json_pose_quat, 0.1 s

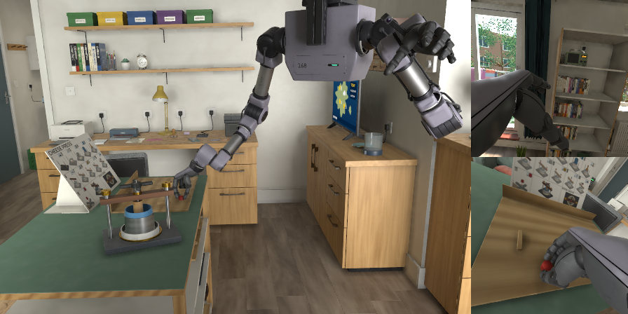R 276 -548 27, 20 3 -98, 13 -99 0, 21, tips 15 29 124, 22 65 125, 5 64 125, -11 40 66, -27 38 60. L 566 430 598, 79 -15 -59, -46 -78 -42, 96, tips 15 12 123, 26 -105 124, 5 -106 125, -16 -106 122, -40 -102 103. Base. Camera 1449 650 607, -77 -59 -24, -60 80 -2
{"right": {"position": [0.276, -0.548, 0.027], "rotation": [0.006, -0.993, -0.066, -0.101], "gripper": 0.021, "thumb": [0.015, 0.029, 0.124], "index": [0.022, 0.065, 0.125], "middle": [0.005, 0.064, 0.125], "ring": [-0.011, 0.040, 0.066], "little": [-0.027, 0.038, 0.060]}, "left": {"position": [0.566, 0.430, 0.598], "rotation": [0.082, -0.832, 0.320, -0.446], "gripper": 0.096, "thumb": [0.015, 0.012, 0.123], "index": [0.026, -0.105, 0.124], "middle": [0.005, -0.106, 0.125], "ring": [-0.016, -0.106, 0.122], "little": [-0.040, -0.102, 0.103]}, "base": [0.000, 0.000, 0.000]}

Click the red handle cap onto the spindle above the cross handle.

{"right": {"position": [0.276, -0.548, 0.025], "rotation": [0.006, -0.993, -0.065, -0.101], "gripper": 0.002, "thumb": [0.016, 0.036, 0.123], "index": [0.022, 0.061, 0.125], "middle": [0.005, 0.062, 0.124]}}
